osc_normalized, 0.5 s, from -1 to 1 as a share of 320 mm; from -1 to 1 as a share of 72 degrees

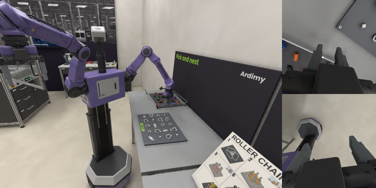R 350 -471 1369, 0 0 -100, 0 -100 0, 94. L 407 448 960, 0 -1 -100, -20 -98 1, 32. Base. Camera 996 -501 1515, -65 65 -39, 70 71 1

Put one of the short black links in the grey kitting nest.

[0.000, 0.000, 0.000, 0.000, 0.000, 0.000, -1.00, -0.257, 0.336, -0.017, 0.001, 0.001, 0.123, 0.32, 0.000, 0.000, 0.000]
